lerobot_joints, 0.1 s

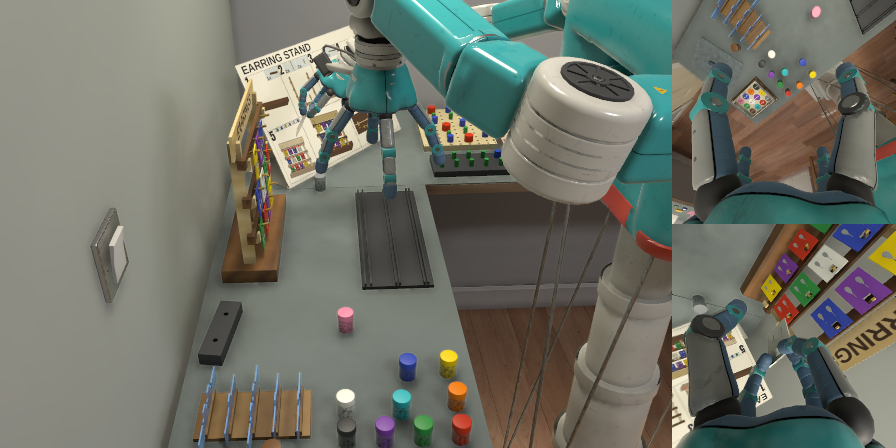R joints 22 63 -19 109 43 -70 45, 526 -433 259, 62 -7 -78, 76 -16 63, 56, tips 0 -58 123, 0 0 118, 0 12 122, -30 0 123. L joints 91 42 -62 92 -81 102 -19, 456 120 428, 0 0 -100, 1 -100 0, 126, tips 0 73 123, 73 0 123, 0 -73 123, -73 0 123. Torso joints 589. Base. Camera 560 860 812, -5 -84 -54, -100 8 -3
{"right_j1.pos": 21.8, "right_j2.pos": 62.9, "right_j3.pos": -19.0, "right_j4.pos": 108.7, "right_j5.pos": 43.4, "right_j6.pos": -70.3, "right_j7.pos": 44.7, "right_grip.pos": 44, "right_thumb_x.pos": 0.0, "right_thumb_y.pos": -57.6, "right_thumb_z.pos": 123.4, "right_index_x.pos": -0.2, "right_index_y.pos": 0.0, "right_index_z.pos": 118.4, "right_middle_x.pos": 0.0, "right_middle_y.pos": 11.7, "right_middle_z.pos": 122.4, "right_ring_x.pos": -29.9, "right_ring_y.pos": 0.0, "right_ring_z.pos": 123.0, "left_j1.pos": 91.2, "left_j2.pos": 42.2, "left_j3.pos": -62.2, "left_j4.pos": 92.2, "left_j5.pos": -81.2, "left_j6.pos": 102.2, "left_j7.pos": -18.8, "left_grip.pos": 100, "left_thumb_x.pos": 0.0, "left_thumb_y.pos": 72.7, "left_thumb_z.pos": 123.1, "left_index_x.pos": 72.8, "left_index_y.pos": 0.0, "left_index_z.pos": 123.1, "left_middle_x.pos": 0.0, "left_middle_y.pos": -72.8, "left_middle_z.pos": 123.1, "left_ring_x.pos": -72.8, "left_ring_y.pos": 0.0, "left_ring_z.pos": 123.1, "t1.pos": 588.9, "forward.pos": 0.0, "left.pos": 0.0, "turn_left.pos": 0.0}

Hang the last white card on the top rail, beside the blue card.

{"right_j1.pos": 27.4, "right_j2.pos": 59.3, "right_j3.pos": -21.1, "right_j4.pos": 101.8, "right_j5.pos": 41.4, "right_j6.pos": -68.4, "right_j7.pos": 42.2, "right_grip.pos": 33, "right_thumb_x.pos": 0.0, "right_thumb_y.pos": -57.4, "right_thumb_z.pos": 123.1, "right_index_x.pos": 0.0, "right_index_y.pos": 0.0, "right_index_z.pos": 118.7, "right_middle_x.pos": 0.0, "right_middle_y.pos": 6.8, "right_middle_z.pos": 119.9, "right_ring_x.pos": -30.0, "right_ring_y.pos": 0.0, "right_ring_z.pos": 123.0, "left_j1.pos": 91.2, "left_j2.pos": 42.2, "left_j3.pos": -62.2, "left_j4.pos": 92.2, "left_j5.pos": -81.1, "left_j6.pos": 102.2, "left_j7.pos": -18.9, "left_grip.pos": 100, "left_thumb_x.pos": 0.0, "left_thumb_y.pos": 72.7, "left_thumb_z.pos": 123.1, "left_index_x.pos": 72.8, "left_index_y.pos": 0.0, "left_index_z.pos": 123.1, "left_middle_x.pos": 0.0, "left_middle_y.pos": -72.8, "left_middle_z.pos": 123.1, "left_ring_x.pos": -72.8, "left_ring_y.pos": 0.0, "left_ring_z.pos": 123.1, "t1.pos": 588.9, "forward.pos": 0.0, "left.pos": 0.0, "turn_left.pos": 0.0}
